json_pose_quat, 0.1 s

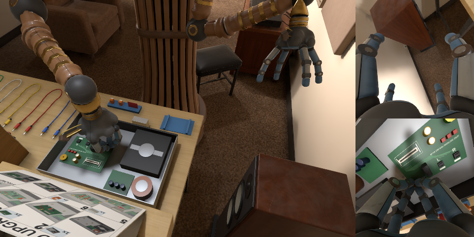R 701 -195 64, 0 0 -100, -100 8 0, 9, tips 0 -14 179, 14 0 179, -1 15 179, -14 0 178. L 502 488 229, 58 0 -82, 0 -100 0, 195, tips 0 110 179, 110 0 179, 0 -110 179, -110 0 179. Base. Camera 1125 76 753, -63 -1 -78, -2 100 0
{"right": {"position": [0.701, -0.195, 0.064], "rotation": [0.001, 0.680, -0.734, -0.002], "gripper": 0.009, "thumb": [0.000, -0.014, 0.179], "index": [0.014, 0.000, 0.179], "middle": [-0.001, 0.015, 0.179], "ring": [-0.014, 0.000, 0.178]}, "left": {"position": [0.502, 0.488, 0.229], "rotation": [0.002, 0.953, -0.002, 0.302], "gripper": 0.195, "thumb": [0.000, 0.110, 0.179], "index": [0.110, 0.000, 0.179], "middle": [0.000, -0.110, 0.179], "ring": [-0.110, 0.000, 0.179]}, "base": [0.000, 0.000, 0.000]}

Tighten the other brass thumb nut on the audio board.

{"right": {"position": [0.701, -0.195, 0.058], "rotation": [0.000, 0.677, -0.736, -0.003], "index": [0.015, 0.000, 0.179], "middle": [0.000, 0.015, 0.179]}}
